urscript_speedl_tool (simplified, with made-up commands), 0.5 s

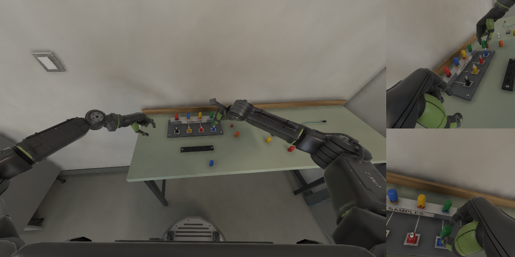R 119 495 489, -33 94 8, 21 -1 98, 6, tips 15 33 124, 15 63 126, 6 45 64, -10 42 58, -22 42 52. L -214 486 419, 45 89 0, -58 29 -76, 22, tips 15 -21 124, 15 -73 125, 6 -44 74, -10 -40 66, -21 -39 60. Base. Camera 580, 0 75 66, 100 0 0

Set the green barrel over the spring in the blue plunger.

right: speedl(in_tool([-0.003, -0.001, 0.001, 0.00, 0.01, -0.01]), a=5)
right: rq_move(255)
right: set_thumb([0.000, 0.000, 0.000])
right: set_index([0.000, -0.002, -0.001])
right: set_middle([0.000, 0.000, 0.000])
right: set_ring([0.000, 0.002, -0.002])
right: set_little([0.000, 0.000, 0.000])
left: speedl(in_tool([0.000, 0.000, 0.000, 0.00, 0.00, 0.00]), a=5)
left: rq_move(196)
left: set_thumb([0.000, 0.000, 0.000])
left: set_index([0.000, 0.000, 0.000])
left: set_middle([0.000, 0.000, 0.000])
left: set_ring([0.000, 0.000, 0.000])
left: set_little([0.000, 0.000, 0.000])
set_base([0.000, 0.000, 0.000])
